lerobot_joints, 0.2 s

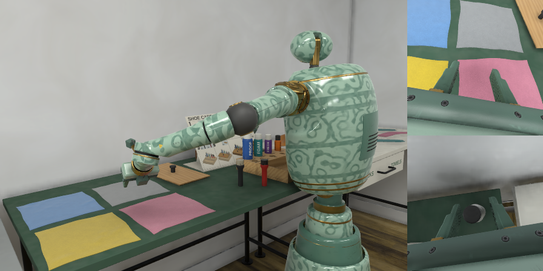R joints 83 38 -89 44 93 -50 30, 720 -412 58, 54 -3 -84, -9 -100 -2, 50. L joints 121 101 -132 69 163 -56 -68, 414 659 120, 73 -28 -63, -37 -93 -1, 55. Torso joints 301. Base. Camera -481 1285 466, 66 -73 -18, -74 -67 -3
{"right_j1.pos": 83.1, "right_j2.pos": 37.9, "right_j3.pos": -89.4, "right_j4.pos": 44.5, "right_j5.pos": 93.0, "right_j6.pos": -50.1, "right_j7.pos": 30.0, "right_grip.pos": 45, "left_j1.pos": 121.0, "left_j2.pos": 101.3, "left_j3.pos": -131.6, "left_j4.pos": 69.3, "left_j5.pos": 163.1, "left_j6.pos": -56.4, "left_j7.pos": -68.4, "left_grip.pos": 50, "t1.pos": 301.5, "forward.pos": 0.0, "left.pos": 0.0, "turn_left.pos": 0.0}

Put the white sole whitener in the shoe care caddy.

{"right_j1.pos": 82.1, "right_j2.pos": 35.2, "right_j3.pos": -88.3, "right_j4.pos": 39.4, "right_j5.pos": 94.1, "right_j6.pos": -49.1, "right_j7.pos": 26.4, "right_grip.pos": 45, "left_j1.pos": 121.0, "left_j2.pos": 101.3, "left_j3.pos": -131.6, "left_j4.pos": 69.3, "left_j5.pos": 163.2, "left_j6.pos": -56.4, "left_j7.pos": -68.5, "left_grip.pos": 50, "t1.pos": 301.5, "forward.pos": 0.0, "left.pos": 0.0, "turn_left.pos": 0.0}
